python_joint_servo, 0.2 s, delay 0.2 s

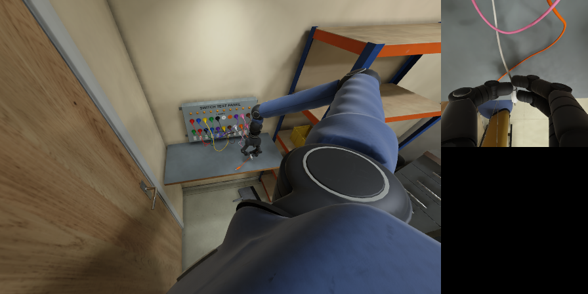R joints 82 86 -117 99 -57 -3 -129, 469 -725 70, -5 5 -100, -64 -77 -1, 0, tips 0 -14 158, 15 3 159, -15 14 161. Torso joints 919. Base. Head -44 46. Camera 112 -68 915, 49 -48 -73, -70 -72 0
arm.servo_j([1.427, 1.502, -2.041, 1.724, -1.001, -0.049, -2.250])
arm.gripper.move(0.000)
arm.move_thumb(0.000, -0.014, 0.158)
arm.move_index(0.015, 0.003, 0.159)
arm.move_middle(-0.015, 0.014, 0.161)
torso.move(0.919)
base.move(0.000, 0.000, 0.000)
head.move(-0.772, 0.809)

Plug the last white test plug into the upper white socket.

arm.servo_j([1.485, 1.588, -1.902, 1.828, -1.187, -0.045, -1.537])
arm.move_thumb(0.000, 0.005, 0.145)
arm.move_index(0.015, -0.012, 0.149)
arm.move_middle(-0.015, -0.005, 0.150)
